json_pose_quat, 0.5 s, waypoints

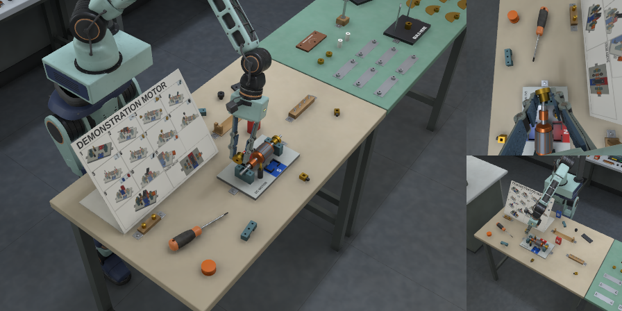R 563 36 126, 7 -33 -94, -97 -24 1, 29. Base. Camera 1276 -914 1301, -43 56 -71, 79 61 0
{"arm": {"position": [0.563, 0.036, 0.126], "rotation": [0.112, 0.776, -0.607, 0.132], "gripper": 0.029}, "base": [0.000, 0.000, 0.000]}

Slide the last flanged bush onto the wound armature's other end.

{"arm": {"position": [0.570, 0.017, 0.061], "rotation": [0.161, 0.688, -0.690, 0.157], "gripper": 0.000}}
